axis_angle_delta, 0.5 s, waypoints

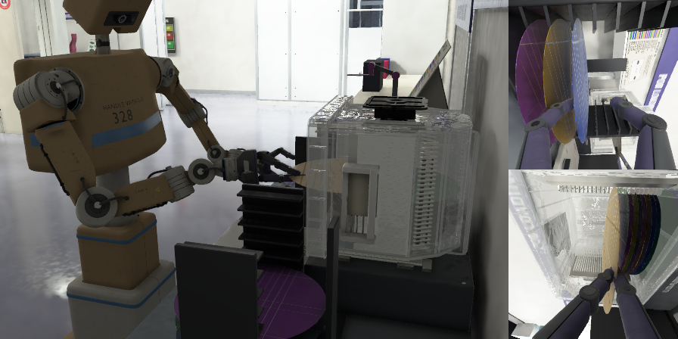R 585 -57 1097, 93 35 5, 5 2 -100, 0, tips 0 24 142, 0 36 158. L 453 419 943, 98 -21 1, -1 1 100, 54, tips 0 36 146, 0 -35 146. Base. Camera 885 -1255 1455, -31 91 -29, 95 32 -2

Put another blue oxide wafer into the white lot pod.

right position: 5.4 0.0 -0.1; rotation: 0.53 -0.85 0.04 0.2; thumb: 0.0 3.6 -4.1; index: 0.0 -6.7 -2.3
left position: 0.4 -0.1 -0.1; rotation: 0.27 0.96 0.08 0.2; gripper: 5.5; thumb: 0.0 0.0 0.1; index: 0.0 -0.1 0.0
base: 0.0 0.0 0.0
